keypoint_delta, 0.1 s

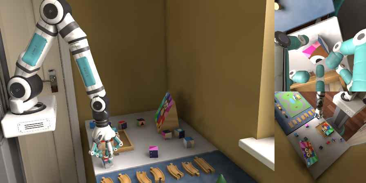R -179 584 1048, 0 100 0, -50 0 86, 51, tips 0 -47 146, 26 -8 108, 15 21 147, -16 22 146, -25 -8 108. Base. Camera 631, -2 27 96, 100 6 0

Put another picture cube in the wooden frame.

R500507500499499505504500497t500500500i500500500m500500500r500500500l500500500 B500500500
